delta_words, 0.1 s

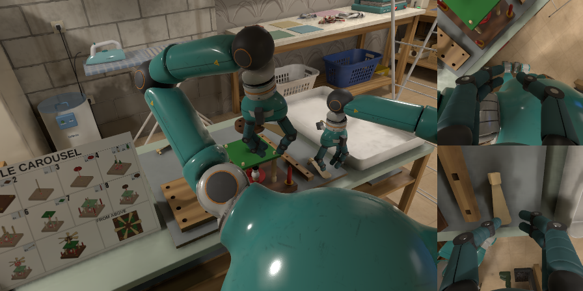R 322 623 779, 0 100 0, 92 0 40, 30, tips 0 -24 146, 12 23 147, -12 23 147. L 87 370 534, 17 98 13, 93 -12 -34, 21, tips 0 19 145, 12 -18 146, -12 -19 147. Base. Camera 671, -4 55 83, 100 8 0

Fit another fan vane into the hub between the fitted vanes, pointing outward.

R left 12 up 13 away 13 tipaway 5 tipleft 2 close 1t500500500i500500500m500500500 L right 0 tipaway 0 open 1t500500500i500500500m500499500 B500500500
